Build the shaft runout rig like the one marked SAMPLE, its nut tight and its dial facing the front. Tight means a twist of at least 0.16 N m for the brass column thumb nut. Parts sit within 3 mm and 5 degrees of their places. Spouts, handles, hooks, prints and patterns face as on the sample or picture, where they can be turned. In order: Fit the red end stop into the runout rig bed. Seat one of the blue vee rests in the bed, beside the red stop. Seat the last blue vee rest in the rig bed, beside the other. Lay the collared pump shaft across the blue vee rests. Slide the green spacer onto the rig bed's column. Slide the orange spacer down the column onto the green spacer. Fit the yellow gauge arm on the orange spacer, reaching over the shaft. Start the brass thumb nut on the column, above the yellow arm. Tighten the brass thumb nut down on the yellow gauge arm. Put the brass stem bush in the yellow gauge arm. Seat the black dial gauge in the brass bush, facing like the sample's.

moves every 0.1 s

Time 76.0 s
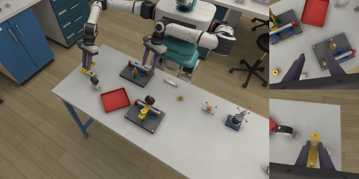C555 R424715446476592470420499560026e445657541 L523698430479596482433499574061e602630404

R552485512 L547506474504500494500
R552486510501498499500 L546508474504500494500
R553486507 L546511474505500494500
R554487504501498499500e499491492 L546512474504500494500e545510492
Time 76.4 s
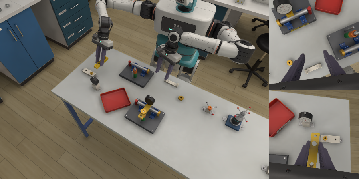C555 R444709450477592469419499558026e446656544 L541701420486598488433499574061e622635397

R554487502e497487485 L546515475504499494500e542510496
R553487500500499499500 L544517476504499495500
R554489497501498499500 L542523477504500495500
R555490494501498499500 L539527478504500495500
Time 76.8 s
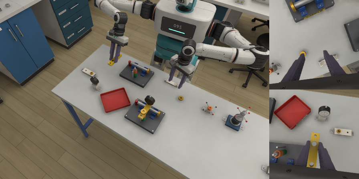C555 R470703451478592469417499556026e445650535 L563710408494600496432499574061e640642395

R554492491500498499500 L532531483504500495500
R552493489500498499500e505477451 L523533488503500496500
R549496488e509476450 L513531493
R543501488e512481453 L505526496500500499500
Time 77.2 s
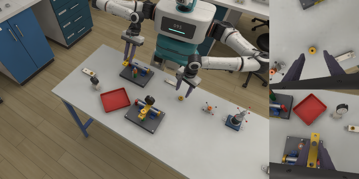C555 R493700447479593469416499555026e447640513 L574723402500600501432499574061e648649396

R532508491500499499500 L501518499
R520514494 L500511500
R509514497
R502510499 L500501500
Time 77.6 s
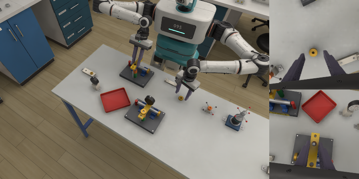C555 R502705444480593469416500554026e450639501 L574729402500600500433500574061e648652395

R500505500
hold
R500500500
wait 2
R500501501
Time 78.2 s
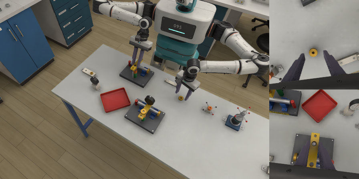C555 R502706444480593469416500554026e450640501 L574729402500600500433500574061e648652395

R500503501500500501500
R500504501
R500504500
R499505500
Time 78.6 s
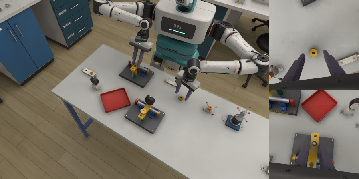C555 R502708444479593468416499554026e450640501 L574729402500600500433500574061e648652395

R500505500
R500505500
R500505500
R500505500
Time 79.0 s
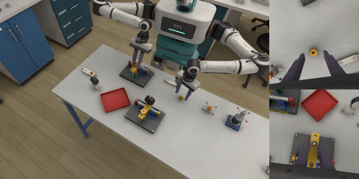C555 R502711444479593469416499554026e450642500 L574729402500600500433500574061e648652395

R500504500
R500504500
R500505500
R500505501
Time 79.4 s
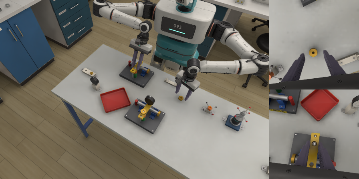C555 R502713444479593469416499554026e450643500 L574729402500600500433500574061e648652395

R500505501
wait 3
R500500500
hold
hold
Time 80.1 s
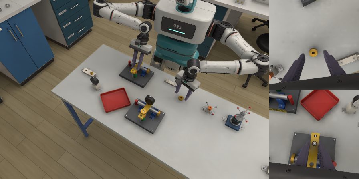C555 R502713444479593468416499554026e450643500 L574729402500600500433500574061e648652395

hold
R500500500500500500513 L500506499
L501511497
L501513497
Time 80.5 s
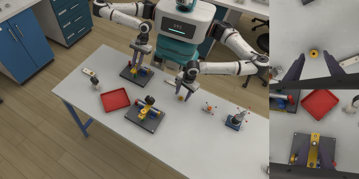C555 R502713444479593469416499554026e450643500 L574732401500600500433500574061e648653395

L500513499
L500511500
L500508499
L500504500
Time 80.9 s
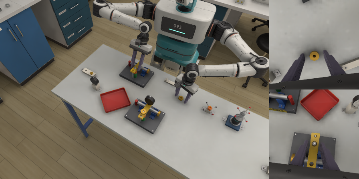C555 R502713444479593468416499554039e450643500 L574736401500600500433500574061e648655395

hold
hold
L500500500499500500460
L500500500500500500460
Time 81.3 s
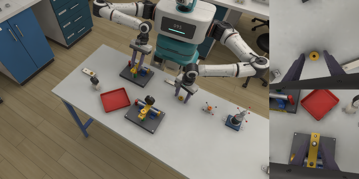C555 R502713444479593469416499554039e450643500 L574736401500600500433500574061e648655395

L500500500500500500460
hold
L500500500500500500460
L500500500500500500465
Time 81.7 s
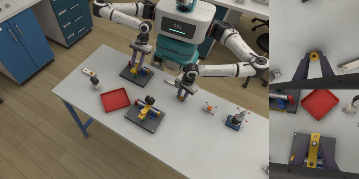C555 R502713444479593468416499554039e450643500 L574736401500600500433500574029e648655395

hold
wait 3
R500493500 L500493500
R499485500500501500500 L498484501
R494476501500503500500 L490474505
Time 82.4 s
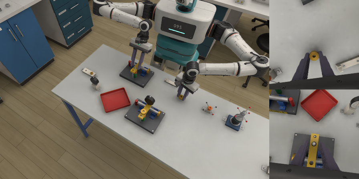C555 R502709444479593469416499555039e450642500 L574732402500600500432500574029e648654395

R486472501501505499512 L481469511
R473477503503509498500 L471469517
R463486504504513496500 L463472522e461482497
R457494505504516496500 L458476524e453481500
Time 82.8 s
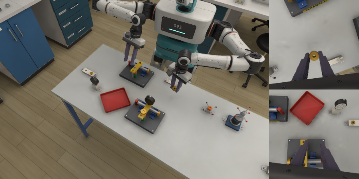C555 R489700445479595476426500567048e448640510 L560719409500600500433501574029e635647394

R454500506505518496500 L457478525
R454503505505518495500 L457480525
R455505505504518495500e496508520 L457481525
R455508505503518495500e497507519 L456482525
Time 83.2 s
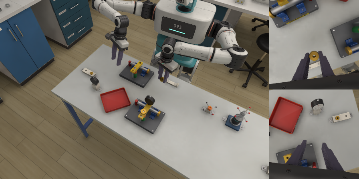C555 R469702448482598489447500585051e445645520 L541710420501600500433501574029e614641396

R455509505503518495500 L455483525
R456510505503518495500 L456484526
R457511504502517495500 L456485526
R457513504502517495500 L455486526
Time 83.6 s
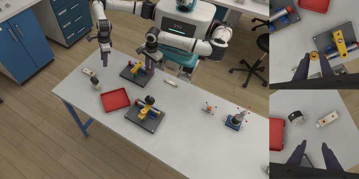C555 R450706450489599497471500596051e444649525 L521703432501600500432501574029e594637404

R458514503501518494500 L455488525
R461517503500517494500 L458493524
R464519503500516495500 L464499521
R470521502500513496500 L474507515
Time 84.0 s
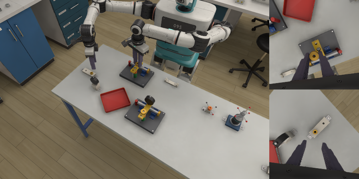C555 R433714451498600500496500600051e444652526 L504701442501600500433501574029e576637417

R477523500500510497500 L485514508
R485525500500507499500 L493514503
R492524500e500502500 L498510501
R497518501e500500501 L500505500
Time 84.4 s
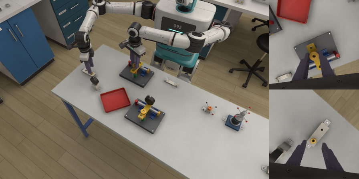C555 R427725451500600500504500600051e444654524 L501706443500600500433500574029e573640420

R499511500e500501501
R500506500500500500500e500502501
Re500502501
hold
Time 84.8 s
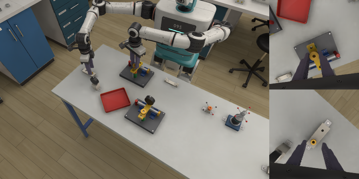C555 R427727451500600500504500600051e444655524 L501706443500600500433500574029e573640420

hold
L500501500
L500502500
L501502500
L501503500
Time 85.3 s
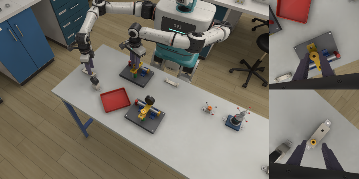C555 R427727451500600500504500600051e444655524 L502707443500600500433500574029e573640420

L500503500
L499504500
L499505501
L500506501
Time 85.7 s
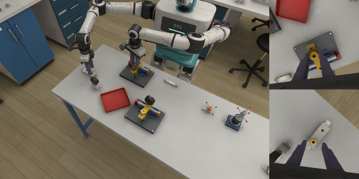C555 R427727451500600500504500600051e444655524 L502709443500600500432500574029e573641419

hold
hold
hold
L500501500500522500508
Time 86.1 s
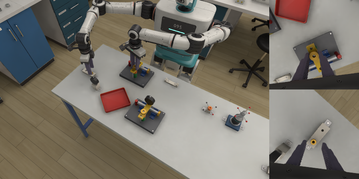C555 R427727451500600500504500600051e444655524 L502710443500600500432500574029e573641419

L500501500500545500500
L500501500500553500500
L500501500500554500500
L500501500501555500500
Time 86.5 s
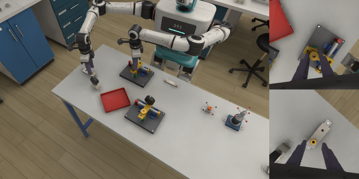C555 R427727451500600500504500600051e444655524 L502710443500600499498501600030e573644419

L500501500501555500500
L500501500500554500500
L500501500500554500500
L500501500500554499500
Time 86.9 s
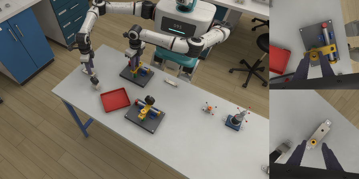C555 R427727451500600500504500600051e444655524 L502710443500600500572500570030e573646418

L500501500500554499500
L500501500500554500500
L500501500501554500500
L500501500500554499500
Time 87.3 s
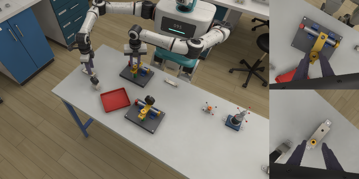C555 R427727451500600500504500600051e444655524 L502710443500600500600500496030e572648418

L500501500500554500500
L500501500500554500500
L500501500500554499500
L500501500500554499500
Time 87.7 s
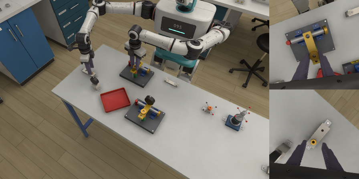C555 R427727451500600500504500600051e444655524 L501710443500600500566500425030e572649418

L500501500500554500500
L500501500500554500500
L500501500500550500500
L500501500500531500500
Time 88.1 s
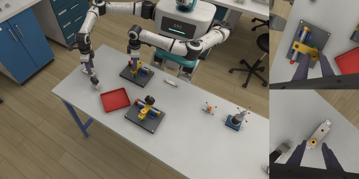C555 R427727451500600500504500600051e444655524 L501710443500600500493500400030e572650418

L500501500500511500500
hold
hold
L500501500500500500510
hold
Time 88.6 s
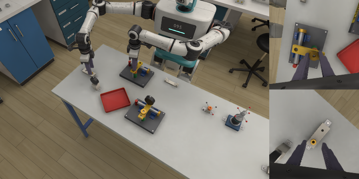C555 R427727451500600500504500600051e444655524 L501710443500600500482500402030e572650418

hold
hold
hold
hold
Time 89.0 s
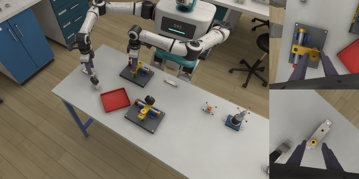C555 R427727451500600500504500600051e444655524 L501710443500600500482500402040e572650418

L500500500500487500500
L501500500500465500500
L501500500500450500500
L500500499500445500500
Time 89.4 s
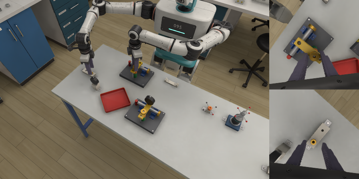C555 R427727451500600500504500600051e444655524 L502710443500600500526500404040e572650418

L500500500500445500500
L500499500500445500500
L500499500500445500500
L500500500500444500500
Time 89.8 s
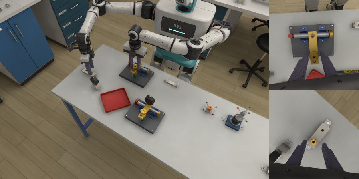C555 R427727451500600500504500600051e444655524 L502710443500600500593500464040e572648418

L500501500500444500500
L500500500500445500500
L500500500500445500500
L500500500500445500500
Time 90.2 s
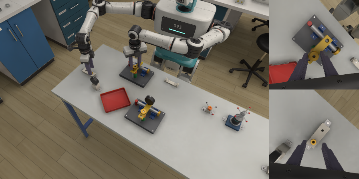C555 R427727451500600500504500600051e444655524 L502710443501600500589500545040e572647418

L500500500500445501500
L500500500500445501500
L500500500500445500500
L500500500500445500500
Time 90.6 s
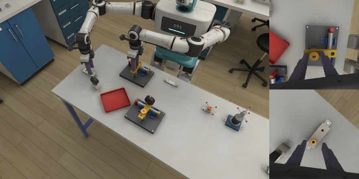C555 R427727451500600500504500600051e444655524 L502710443500600500527500596040e573645418

L500500500500444500500
L500500500500444500500
L500500500500445500500
L500500500500445500500
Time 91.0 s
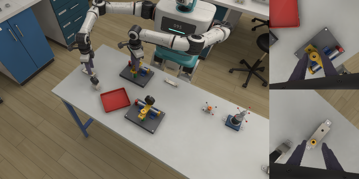C555 R427727451500600500504500600051e444655524 L502710443500600500447500585040e573643419

L500500500500445500500
L500500500500445500500
L500500501500445500500
L500500500499445500500
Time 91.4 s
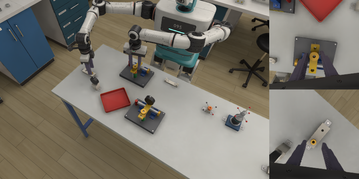C555 R427727451500600500504500600051e444655524 L502710443500600500402500518040e573640420

L500500500500445500500
L500500500500445500500
L500499500500444500500e500496502
L500500500500444500500
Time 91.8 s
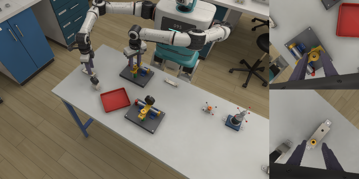C555 R427727451500600500504500600051e444655524 L502710443500600500415500447040e573637421

L500500500500457500500e500502499
L500500500500480500500
L500500500500495500500
hold
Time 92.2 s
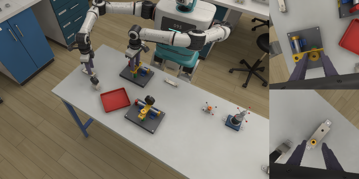C555 R427727451500600500504500600051e444655524 L502710443500600500442500419040e573637421

L500500500500500500488
hold
hold
hold
hold
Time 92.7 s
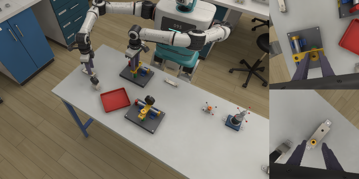C555 R427727451500600500504500600051e444655524 L502710443500600500442500419030e573637421

hold
L500500500500513500500
L500500500500535500497
L500500500500550500500
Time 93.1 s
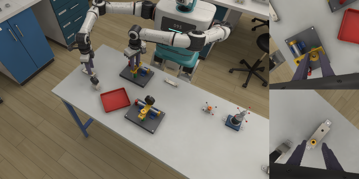C555 R427727451500600500504500600051e444655524 L502710443500600500418500443030e573638420

L500500500500555500497
L500500500500556500500
L500500500500555500500
L500500500500555500500
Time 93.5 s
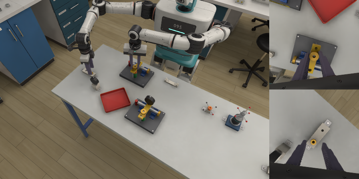C555 R427727451500600500504500600051e444655524 L502710443500600500401500512030e573641419

L500500500500556500500
L500500500500556500500
L500500500500555500500
L500500500500555500500
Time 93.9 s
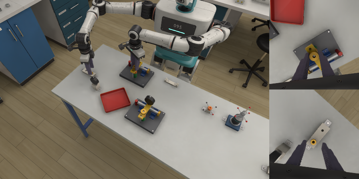C555 R427727451500600500504500600051e444655524 L502710443500600500451500587030e573644418

L500500500500556499500
L500500500500556499500
L500500500500555500500
L500500500500555500500
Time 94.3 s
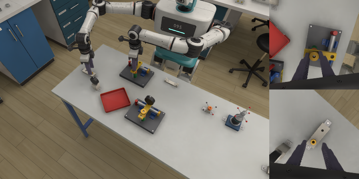C555 R427727451500600500504500600051e444655524 L502710443500600500532500595030e572646418

L500500500500556500500
L500500500501556500500
L500500500501555500500
L500500500500555500500
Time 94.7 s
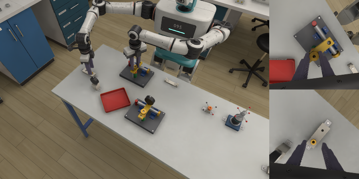C555 R427727451500600500504500600051e444655524 L502710443500600500592500540030e572648418

L500500500500556500500
L500500500500556500500
L500500500500555500500
L500500500500555500500
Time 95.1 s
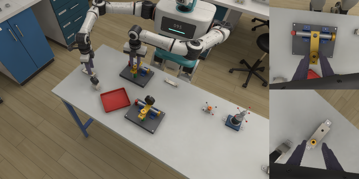C555 R427727451500600500504500600051e444655524 L502710443500600500591500459030e572649418

L500501500500556500500
L500501500500556500500
L500501500500555500500
L500501500500555500500
